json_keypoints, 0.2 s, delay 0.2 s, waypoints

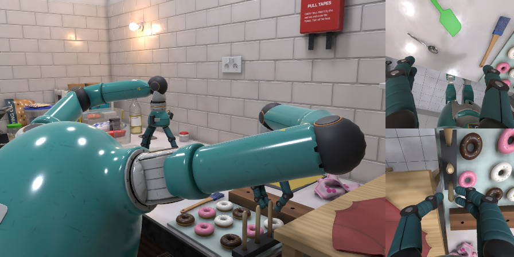R 389 -348 880, 1 1 -100, 28 96 1, 21, tips 0 -20 144, 12 18 146, -12 18 146. L 509 134 940, 0 0 -100, 0 -100 0, 126, tips 0 75 145, 12 -74 147, -12 -74 147. Base. Camera -410 -654 1246, 81 56 -19, 57 -82 -2
{"right": {"points": [387.9, -348.6, 1000.4, 382.9, -367.7, 880.2, 394.3, -328.0, 880.5], "thumb": [0.0, -20.3, 144.3], "index": [11.5, 18.1, 145.8], "middle": [-11.5, 18.1, 145.8]}, "left": {"points": [508.7, 133.6, 1060.3, 508.7, 60.5, 940.3, 508.7, 206.6, 940.3], "thumb": [0.0, 75.1, 145.4], "index": [11.5, -74.0, 146.6], "middle": [-11.5, -74.0, 146.6]}, "base": [0.0, 0.0, 0.000]}

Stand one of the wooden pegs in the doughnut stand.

{"right": {"points": [387.8, -348.9, 980.7, 382.2, -370.1, 860.5, 394.8, -325.8, 860.9], "thumb": [0.0, -21.5, 145.2], "index": [11.5, 21.1, 146.8], "middle": [-11.5, 21.1, 146.8]}, "left": {"points": [508.7, 133.6, 1060.3, 508.7, 60.5, 940.3, 508.7, 206.6, 940.2]}, "base": [-0.2, -0.2, 0.000]}
